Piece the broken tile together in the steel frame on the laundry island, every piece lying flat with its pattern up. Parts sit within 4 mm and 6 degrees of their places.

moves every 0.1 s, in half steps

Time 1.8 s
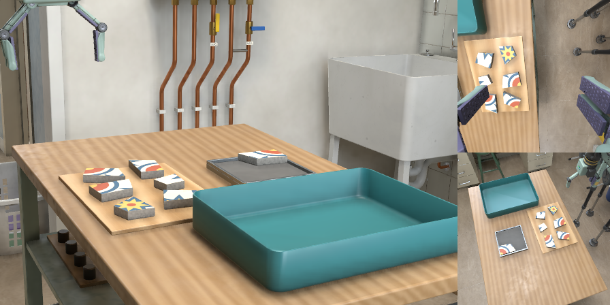C516 R436542509507600497409505459120e357530524

hold
B503502496
B512507487
B525514474
B537520461
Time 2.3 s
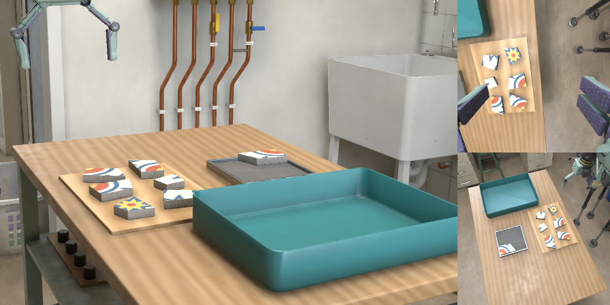C516 R443541512507600497407506464120e362530529

B547524451
B552526446
B555528442
B555528442
B551526446
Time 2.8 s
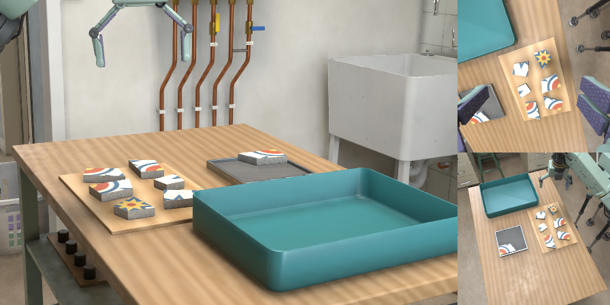C516 R471542519506600495402505483120e395529551

B543522454
B534518463
B522512476
B509505490
hold
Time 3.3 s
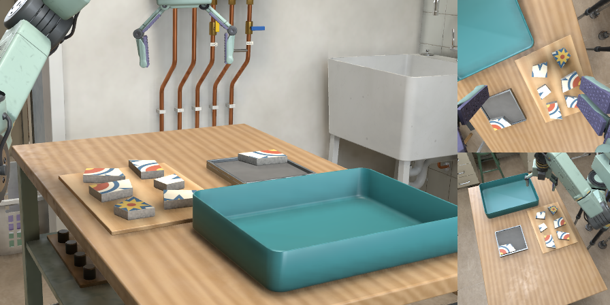C516 R485542520505600495400505493120e416529561

hold
hold
hold
hold
hold
R496502499500496500460
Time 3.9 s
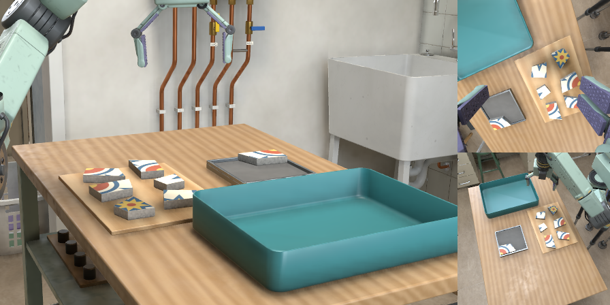C516 R485542520506600495400505493120e415530561

R492506497502490501460
R482516494502482501460
R474530491500474503460
R468548489500466503460
R464564488502462504460
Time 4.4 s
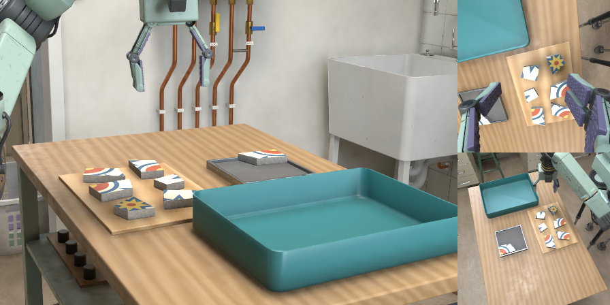C516 R479550518505600497405504470088e408529561

R461578488502460504465
R460588487502460504500
R462596487499460504500e446510502
R462602487499460504500e453514502
R464600488499464504500e475538516
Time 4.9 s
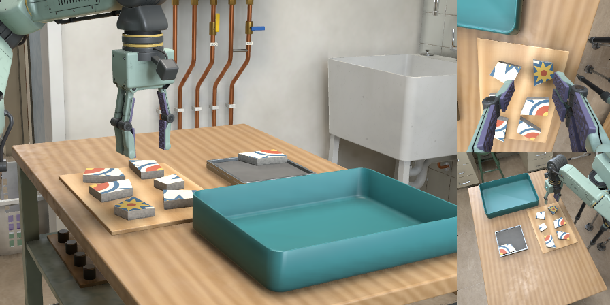C516 R468575514501600500422501437058e394532562

R470588490500470503500e486544519
R480562493499478502500
R486542495499486502500
R494518498
R498506499500498500500
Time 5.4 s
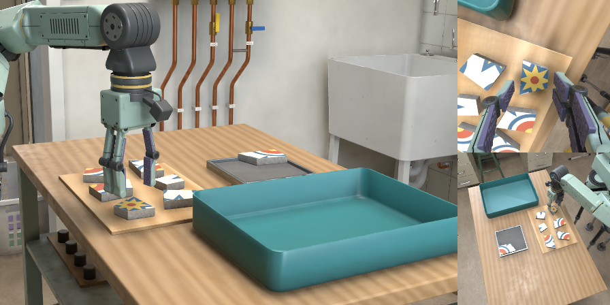C516 R464588512500600500432500427058e391538564

hold
hold
R500518500
R500534500
R500534500
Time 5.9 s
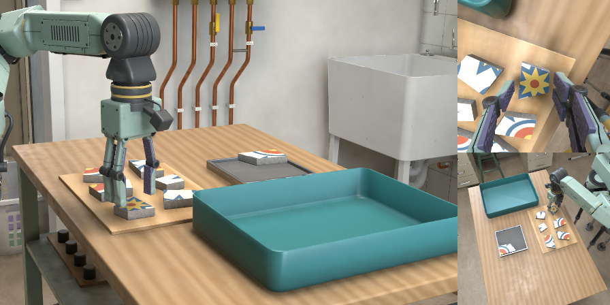C516 R464592512500600500432500427058e391540565

R500524500
R500514500
hold
R500502500
R500500500500498500484
hold
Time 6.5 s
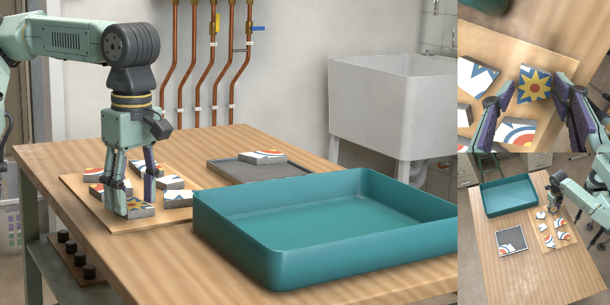C516 R464595512500600500432500426057e391541565

R500500500500500500500
hold
hold
hold
hold
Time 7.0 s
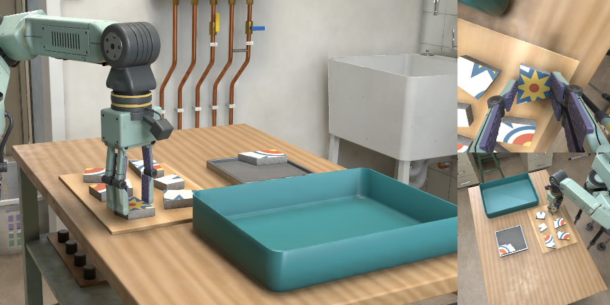C516 R464595512500600500432500426049e391541565

R500502500500500500490
hold
hold
hold
hold
R500494500
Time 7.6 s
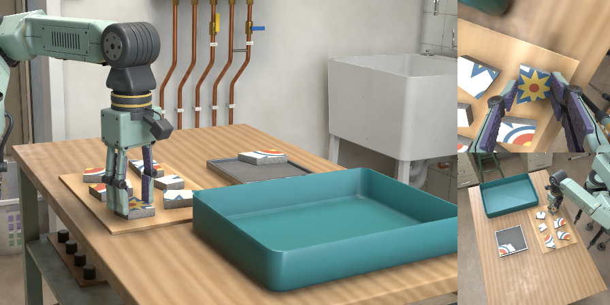C516 R464595512500600500432500426048e391541565

R500486500
R500474500
R502466501
R508466509500494500500
R517470520500488500500
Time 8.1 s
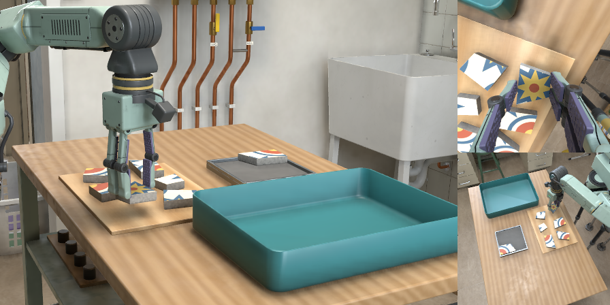C516 R465587514500600500434500425048e391538564

R534474538500478500500e508492499
R549480555500468500500e526508509
R563484573500458500500e531506509
R571488582500452500500
R573492583503452500500
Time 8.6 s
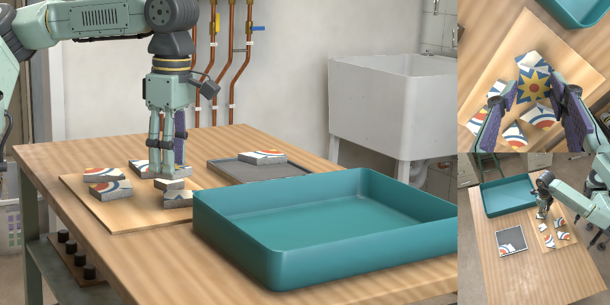C516 R480583531499600499464499407048e397538565

R576494585504450498500e543500503
R575496587501450498500e553518510
R573500586501452498500e554512505
R576504585503450500500
R576506582504450498500
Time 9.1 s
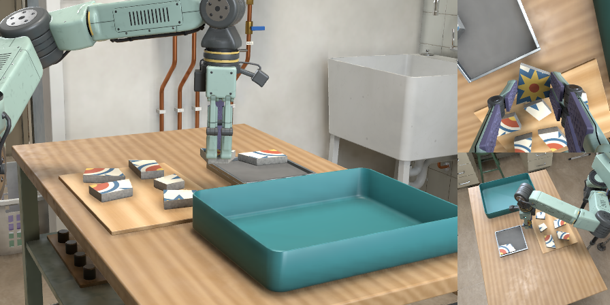C516 R500583554499600499509499400048e411539566

R574512584502452497500
R573516586501452498500
R568518576503456500500
R559518565504462498500
R541514546504472498500
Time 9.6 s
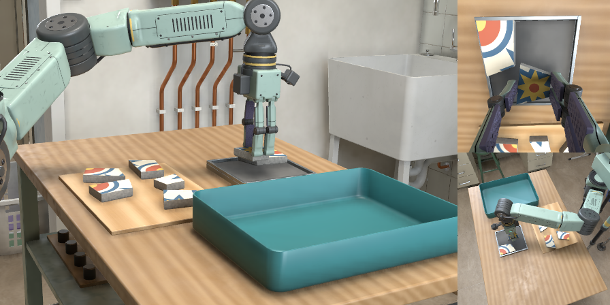C516 R517587573499600499546500411048e427541564

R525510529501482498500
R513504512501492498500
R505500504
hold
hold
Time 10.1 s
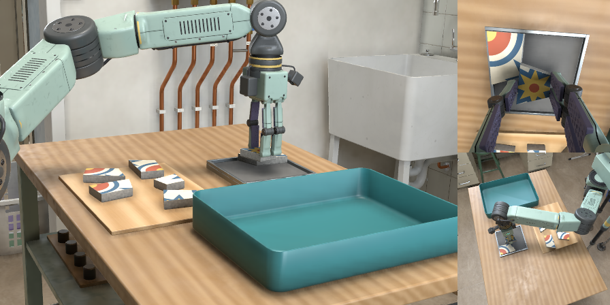C516 R519588576500600500551500414048e431542564

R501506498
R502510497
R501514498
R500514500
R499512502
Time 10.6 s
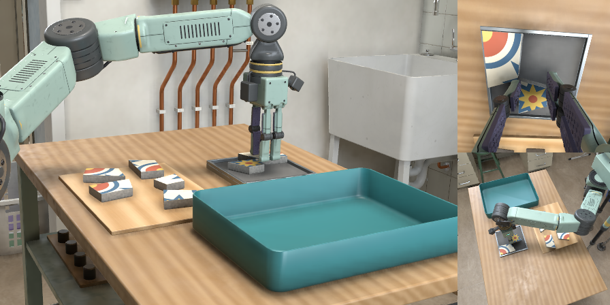C516 R519591576500600500551500414039e431543564

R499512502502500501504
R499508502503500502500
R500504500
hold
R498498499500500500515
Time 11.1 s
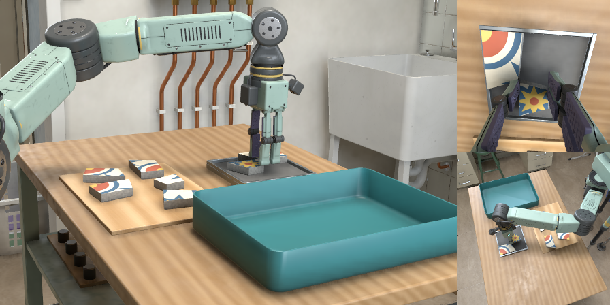C516 R519592576499600501551502414043e431543564

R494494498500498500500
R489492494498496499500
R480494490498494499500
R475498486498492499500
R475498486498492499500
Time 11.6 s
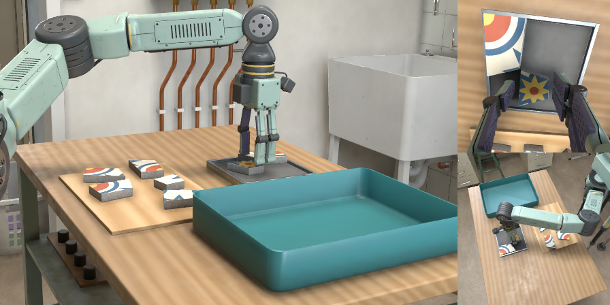C516 R515591574500600501555501417057e426542565

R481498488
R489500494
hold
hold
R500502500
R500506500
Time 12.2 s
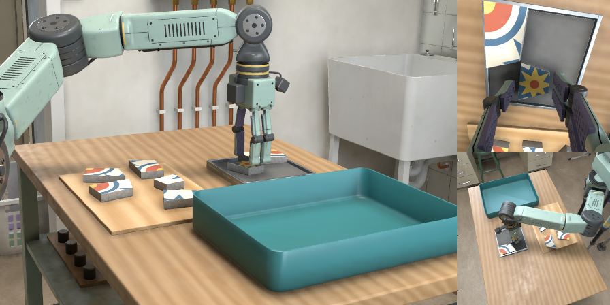C516 R513591573500600500556500417057e423541565

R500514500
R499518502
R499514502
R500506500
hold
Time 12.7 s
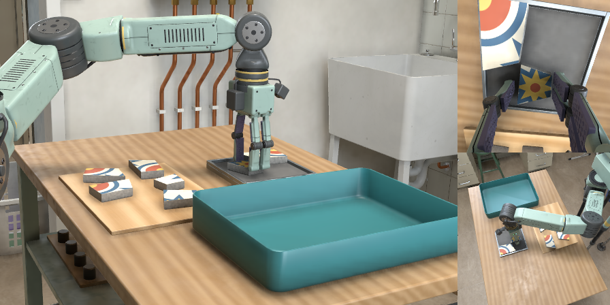C516 R513594573500600500556500417057e423542566

R501500498500500500485
hold
R500500500
hold
hold
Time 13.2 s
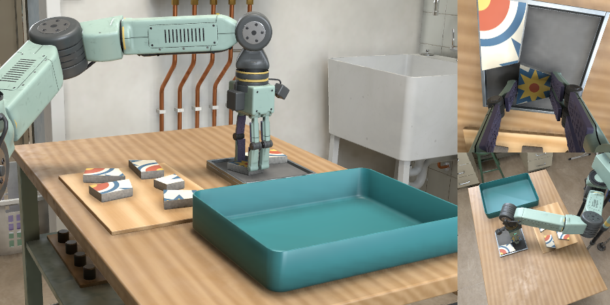C516 R513594573500600500556500417049e423542566

hold
R500500500498500499490
hold
hold
hold
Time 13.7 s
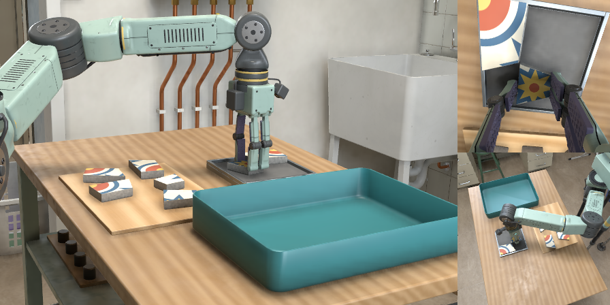C516 R513594573500600500556500417048e423543566

hold
R500494500
R500488500
R508486503500502500500
R515490506502504501500
R522496511500506503500
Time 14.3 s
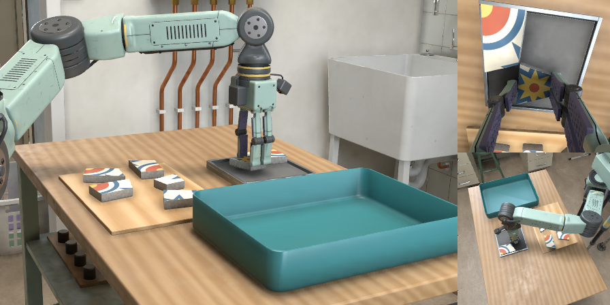C516 R514592573500600500555500417048e425542565

R525498514500506500500
R523500510500506500500
R517500508500506500500
R509500504
hold
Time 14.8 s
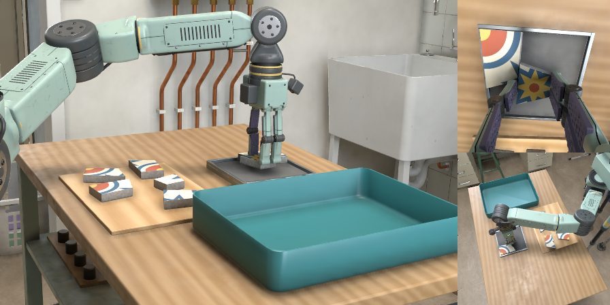C516 R519592576499600499551500414048e431543564

hold
hold
R499500502
R499504502503500500500
R500506500508500503500
R501506498512500507500
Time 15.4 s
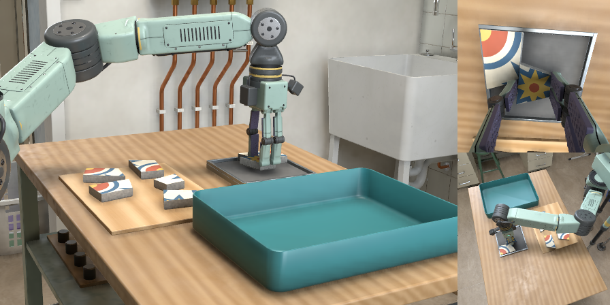C516 R519593576499600502551502414048e431543564

R502506497514500508500
R502504497514500508500
hold
hold
hold
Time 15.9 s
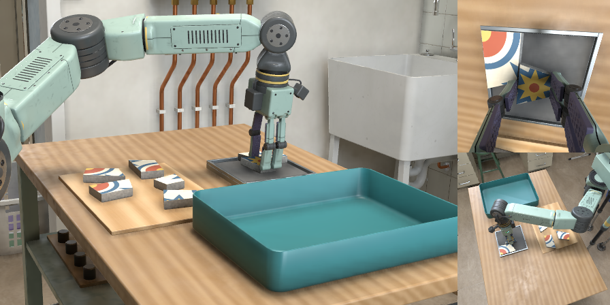C516 R520593575493599511551512415048e434541562

R500500500500500500510
R500500500500500500509
hold
hold
hold
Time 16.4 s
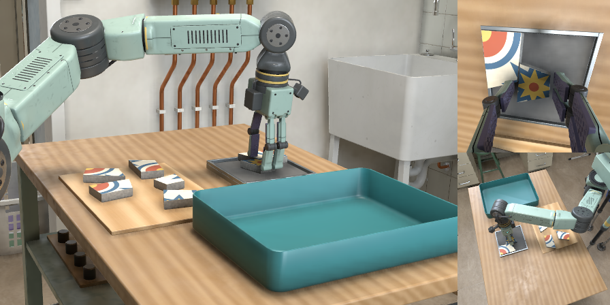C516 R520593576493599510551512415058e434541562

R500490500
R500480497500502500500
R493474490500512500500
R484474478500524500500
R467478460497548500500
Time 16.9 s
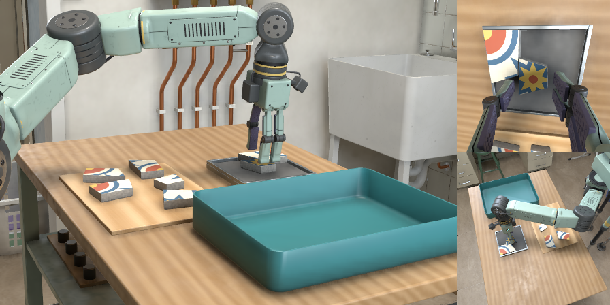C516 R518589573494599511543512411058e432539562

R455482441496570499507
R441486425493590500500
R434490412492602501500
R427496407492608501500
R430502410492606504500
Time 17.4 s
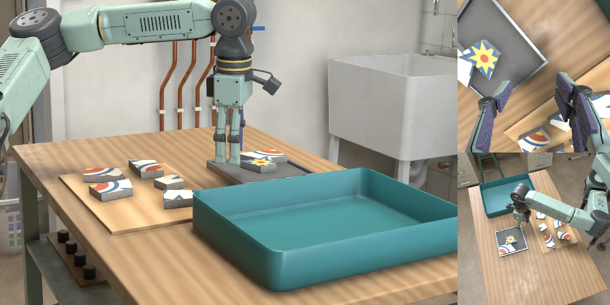C516 R503585553503600508465508407065e414540566

R427508407492608507500
R430512410492606507500
R436516419495596506500
R445518431495584506500e484514505
R460516450497560508500e488496499
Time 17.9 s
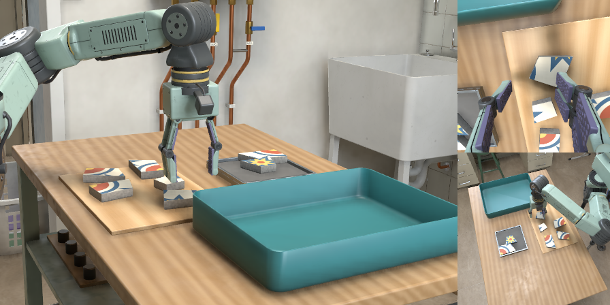C516 R486589531502600501405503470065e405548570

R475510466498538506500
R489506484498516503500
hold
hold
R500500500500500500500
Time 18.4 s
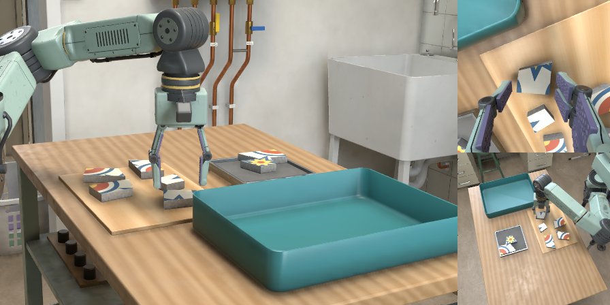C516 R482590527500600500401500487065e405548570

R500502500
R500510500500502500500
R500520500
R501526498
R500526500
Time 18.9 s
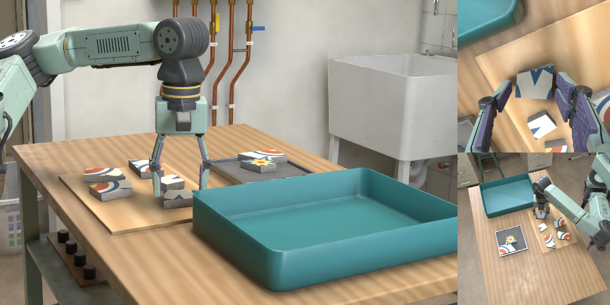C516 R482594527500600500401500488065e405550570

R500516500
R500506500
R500502500
R500502500498500499485
hold
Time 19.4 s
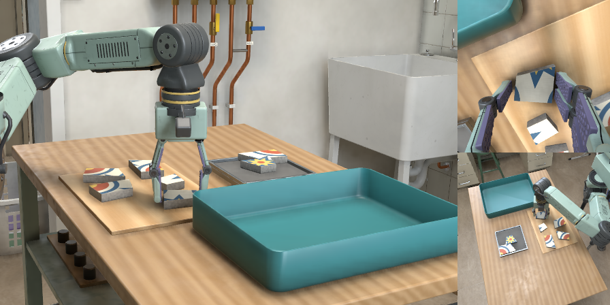C516 R482596527500600500401500488062e405551570

R500500500500500500500
hold
hold
hold
hold
R500500500500500500490
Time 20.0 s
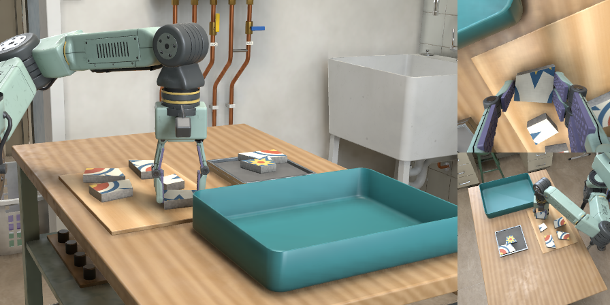C516 R482596527500600500401500488056e405551570

hold
hold
hold
hold
R500492500
R500484500
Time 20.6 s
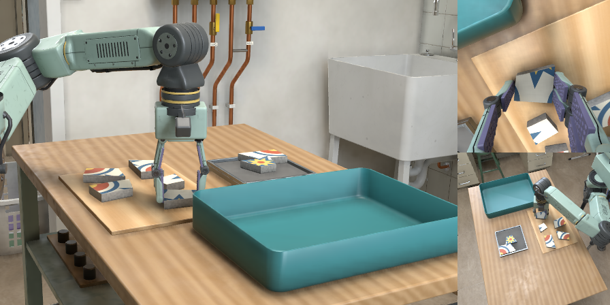C516 R482595527500600500401500488056e405551570

R500474500
R502468501500498500500
R506466509500490500500
R511468518500476500500
R521474536500452500500
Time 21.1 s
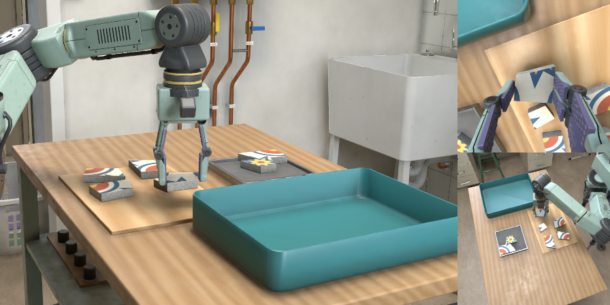C516 R484588529500600500402500479056e405546569

R532478554500428500500
R539484567500412500500
R545488577500398500500
R547494581503394500500e519486494
R548500582503392500500e527496498
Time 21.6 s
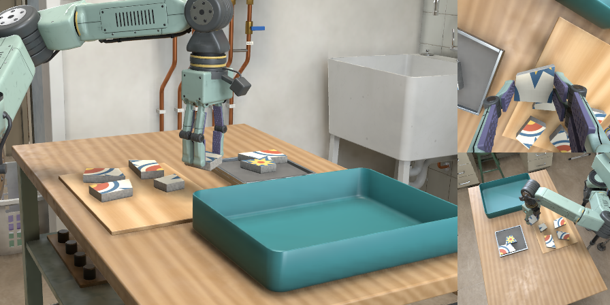C516 R494584547500600499449499414056e407538566

R547510581501392498500e528492496
R545514579501396498500e533510503
R543518573503404500500e536518505
R539522562503416500500
R527518543503440500500
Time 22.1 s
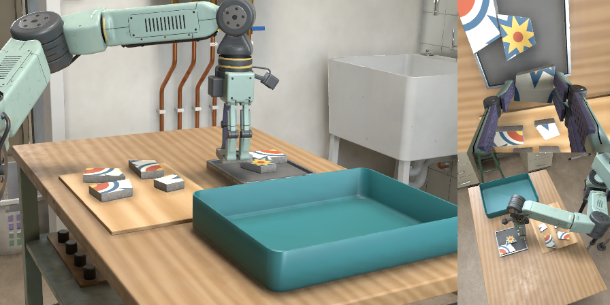C516 R505587566500600499536500407056e416540566

R515512526501464498500
R506506512501484498500
R503502502
hold
hold
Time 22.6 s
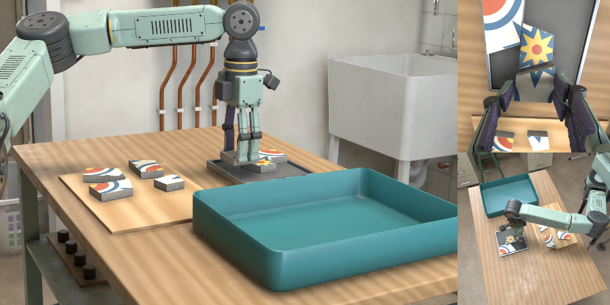C516 R507589570500600500552500414056e418540566

R500504500
R500508500
R500512500
R500512500
R502510501
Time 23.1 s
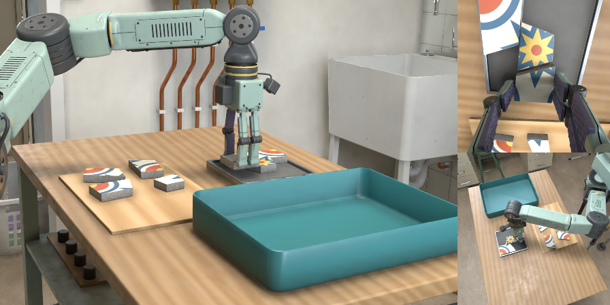C516 R507591570500600500551500414056e418541566

R503508502
R504506501
R502506501
R500508500
R500510500
